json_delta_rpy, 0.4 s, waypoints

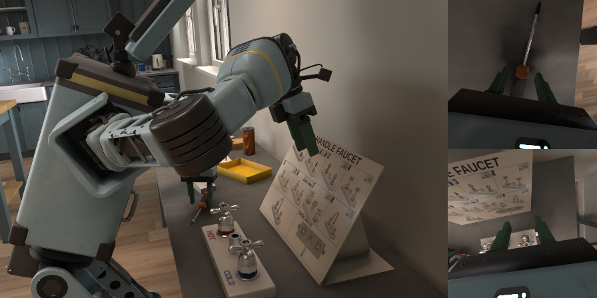R 464 -359 315, 29 -7 -95, 1 -100 8, 48. L 295 83 35, 0 0 -100, -87 49 0, 52. Base. Camera 111 -1109 570, 21 93 -29, 97 -24 -7

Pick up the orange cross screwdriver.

{"right": {"position": {"x": -0.1, "y": -0.8, "z": 0.1}}, "left": {"position": {"x": 0.1, "y": 0.0, "z": -19.9}, "rotation": {"roll": 0.0, "pitch": -0.1, "yaw": 0.0}}, "base": {"forward": 0.1, "left": -0.3, "turn_left": 0.0}}
